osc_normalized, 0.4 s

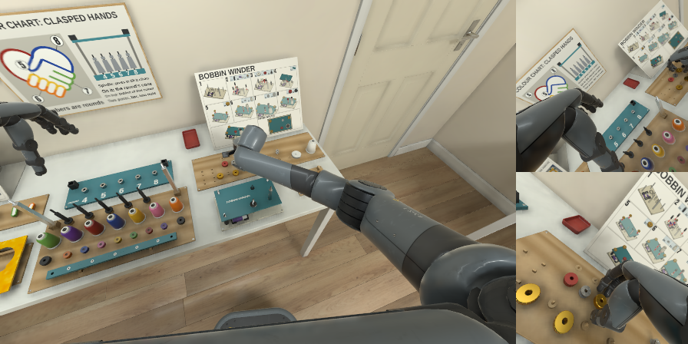R 687 11 17, 0 0 -100, 97 24 0, 33, tips 17 22 123, 26 72 125, 6 72 124, -13 42 63. L 480 400 324, 0 1 -100, -100 -1 0, 96, tips 17 13 122, 29 -106 123, 6 -107 125, -18 -107 121. Base. Head -5 52. Camera 125 -6 645, 61 -5 -79, -9 -100 0

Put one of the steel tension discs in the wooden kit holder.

[0.004, 0.001, 0.259, 0.000, 0.000, 0.000, 0.30, 0.000, 0.000, 0.000, 0.000, 0.000, 0.000, 0.000, 0.000, 0.000, 0.001, -0.003, 0.011, 0.000, 0.000, 0.000, 0.000, 0.000, 0.000, -1.00, 0.000, 0.000, 0.000, 0.000, 0.000, 0.000, 0.000, 0.000, 0.000, 0.000, 0.000, 0.000, 0.000, 0.000, 0.000, 0.000, 0.000]
